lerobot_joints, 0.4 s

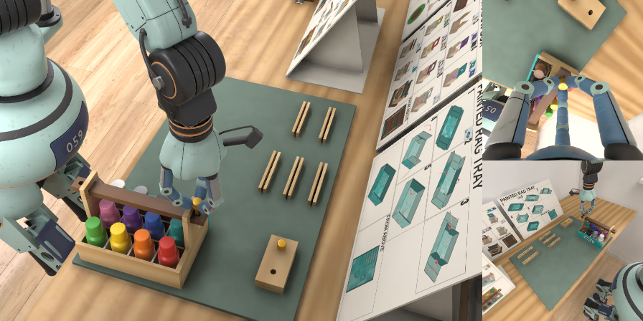R joints 26 21 109 6 43 62, 404 -206 169, 1 0 -100, -4 -100 0, 12, tips 0 -14 146, 12 7 146, -12 7 146. Torso joints 270. Base. Camera 601 -722 821, -17 68 -72, 97 26 2
{"j1.pos": 26.5, "j2.pos": 20.9, "j3.pos": 108.6, "j4.pos": 5.5, "j5.pos": 42.5, "j6.pos": 62.2, "grip.pos": 8, "thumb_x.pos": 0.0, "thumb_y.pos": -13.6, "thumb_z.pos": 146.1, "index_x.pos": 12.5, "index_y.pos": 7.1, "index_z.pos": 145.8, "middle_x.pos": -12.2, "middle_y.pos": 6.8, "middle_z.pos": 146.3, "t1.pos": 269.6, "forward.pos": 0.0, "left.pos": 0.0, "turn_left.pos": 0.0}

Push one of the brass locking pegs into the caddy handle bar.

{"j1.pos": 26.2, "j2.pos": 21.8, "j3.pos": 108.7, "j4.pos": 5.0, "j5.pos": 41.4, "j6.pos": 62.8, "grip.pos": 0, "thumb_x.pos": 0.0, "thumb_y.pos": -11.6, "thumb_z.pos": 145.6, "index_x.pos": 10.9, "index_y.pos": 6.1, "index_z.pos": 145.8, "middle_x.pos": -9.8, "middle_y.pos": 5.8, "middle_z.pos": 145.3, "t1.pos": 269.5, "forward.pos": -0.1, "left.pos": 0.0, "turn_left.pos": 0.0}
